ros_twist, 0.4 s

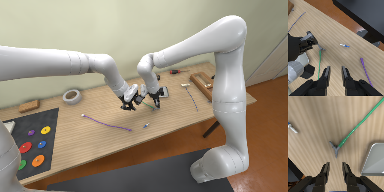R 466 -200 74, -4 -26 -96, 99 -13 -1, 32. L 416 -43 161, 1 -36 -93, -71 66 -26, 28. Camera 20 -15 702, 64 -13 -76, -20 -98 0

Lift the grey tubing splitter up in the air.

right_twist: {linear: {x: 0.000, y: 0.000, z: -0.020}, angular: {x: 0.00, y: -0.01, z: -0.01}}
right_gripper: {position: 0.032}
left_twist: {linear: {x: 0.000, y: 0.000, z: 0.000}, angular: {x: 0.00, y: 0.00, z: 0.00}}
left_gripper: {position: 0.028}
